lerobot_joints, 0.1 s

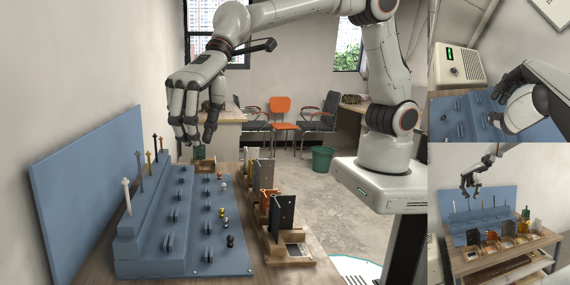R joints -14 19 86 18 52 -66, 687 261 210, 5 4 -100, 65 76 7, 26, tips 21 43 176, 34 90 178, 9 90 178, -14 57 94, -30 55 85. Torso joints 485. Base. Camera 675 801 359, -3 -96 -29, -100 4 0
{"j1.pos": -13.9, "j2.pos": 18.9, "j3.pos": 85.9, "j4.pos": 18.4, "j5.pos": 52.0, "j6.pos": -66.3, "grip.pos": 19, "thumb_x.pos": 21.3, "thumb_y.pos": 42.8, "thumb_z.pos": 176.5, "index_x.pos": 34.0, "index_y.pos": 89.9, "index_z.pos": 177.6, "middle_x.pos": 9.1, "middle_y.pos": 90.1, "middle_z.pos": 178.0, "ring_x.pos": -14.0, "ring_y.pos": 57.2, "ring_z.pos": 93.9, "little_x.pos": -30.1, "little_y.pos": 55.4, "little_z.pos": 84.5, "t1.pos": 485.1, "forward.pos": 0.0, "left.pos": 0.0, "turn_left.pos": 0.0}

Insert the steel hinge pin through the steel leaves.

{"j1.pos": -14.1, "j2.pos": 22.9, "j3.pos": 80.2, "j4.pos": 13.0, "j5.pos": 47.6, "j6.pos": -53.0, "grip.pos": 19, "thumb_x.pos": 21.4, "thumb_y.pos": 42.7, "thumb_z.pos": 176.4, "index_x.pos": 34.0, "index_y.pos": 90.0, "index_z.pos": 177.6, "middle_x.pos": 9.0, "middle_y.pos": 90.6, "middle_z.pos": 177.9, "ring_x.pos": -14.1, "ring_y.pos": 57.3, "ring_z.pos": 93.9, "little_x.pos": -30.4, "little_y.pos": 55.6, "little_z.pos": 85.0, "t1.pos": 485.0, "forward.pos": 0.0, "left.pos": 0.0, "turn_left.pos": 0.0}
